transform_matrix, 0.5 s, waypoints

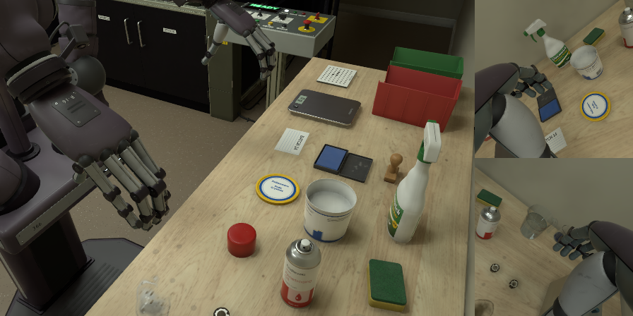R 583 -229 350, 0 0 -100, 100 0 0, 114, tips 15 -24 137, 21 109 141, 4 109 141, -13 110 136, -28 111 118. L 502 254 304, 0 0 -100, -100 -3 0, 114, tips 15 36 131, 21 -117 136, 4 -118 135, -13 -119 131, -29 -119 112. Camera 889 -483 692, -36 70 -62, 89 46 0
right matrix: 0.000 1.000 -0.002 0.583 1.000 0.000 0.000 -0.229 0.000 -0.002 -1.000 0.350; gripper: 0.114; thumb: 0.015 -0.024 0.137; index: 0.021 0.109 0.141; middle: 0.004 0.109 0.141; ring: -0.013 0.110 0.136; little: -0.028 0.111 0.118
left matrix: 0.032 -0.999 -0.003 0.502 -0.999 -0.032 0.003 0.254 -0.004 0.003 -1.000 0.304; gripper: 0.114; thumb: 0.015 0.036 0.131; index: 0.021 -0.117 0.136; middle: 0.004 -0.118 0.135; ring: -0.013 -0.119 0.131; little: -0.029 -0.119 0.112

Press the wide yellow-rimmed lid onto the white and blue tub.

left matrix: 0.114 -0.993 0.017 0.585 -0.993 -0.114 0.003 0.240 -0.001 -0.017 -1.000 0.178; thumb: 0.015 0.028 0.135; index: 0.021 -0.114 0.138; middle: 0.004 -0.115 0.138; ring: -0.013 -0.117 0.132; little: -0.029 -0.118 0.114
